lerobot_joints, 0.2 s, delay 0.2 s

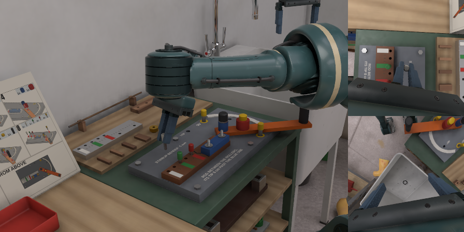R joints 116 8 -95 71 114 -97 63, 480 2 265, 0 0 -100, 0 100 0, 110. L joints 51 102 -61 126 77 -97 -38, 248 503 76, -20 36 -91, 90 44 -3, 12. Torso joints 363. Base. Camera -681 700 581, 88 -21 -42, -26 -97 -5
{"right_j1.pos": 115.7, "right_j2.pos": 8.4, "right_j3.pos": -94.8, "right_j4.pos": 70.9, "right_j5.pos": 114.4, "right_j6.pos": -97.3, "right_j7.pos": 63.0, "right_grip.pos": 100, "left_j1.pos": 50.5, "left_j2.pos": 102.4, "left_j3.pos": -61.4, "left_j4.pos": 125.9, "left_j5.pos": 76.6, "left_j6.pos": -97.4, "left_j7.pos": -38.1, "left_grip.pos": 11, "t1.pos": 363.0, "forward.pos": 0.0, "left.pos": 0.0, "turn_left.pos": 0.0}

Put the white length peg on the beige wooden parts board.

{"right_j1.pos": 115.7, "right_j2.pos": 8.4, "right_j3.pos": -94.8, "right_j4.pos": 70.9, "right_j5.pos": 114.4, "right_j6.pos": -97.3, "right_j7.pos": 63.0, "right_grip.pos": 100, "left_j1.pos": 51.9, "left_j2.pos": 84.3, "left_j3.pos": -54.7, "left_j4.pos": 113.1, "left_j5.pos": 69.3, "left_j6.pos": -101.9, "left_j7.pos": -55.5, "left_grip.pos": 0, "t1.pos": 363.0, "forward.pos": 0.0, "left.pos": 0.0, "turn_left.pos": 0.0}
